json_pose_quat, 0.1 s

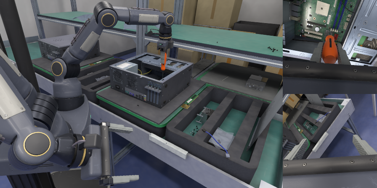R 351 -385 307, 83 32 -47, 5 -87 -50, 110. L 587 271 325, 3 3 -100, 56 83 4, 32. Camera 334 -728 672, 11 87 -49, 99 -12 2
{"right": {"position": [0.351, -0.385, 0.307], "rotation": [0.239, -0.850, 0.098, -0.458], "gripper": 0.110}, "left": {"position": [0.587, 0.271, 0.325], "rotation": [0.011, 0.291, 0.956, 0.020], "gripper": 0.032}}

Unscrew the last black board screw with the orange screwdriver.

{"left": {"position": [0.586, 0.272, 0.323], "rotation": [0.014, 0.053, 0.998, 0.015], "gripper": 0.000}}
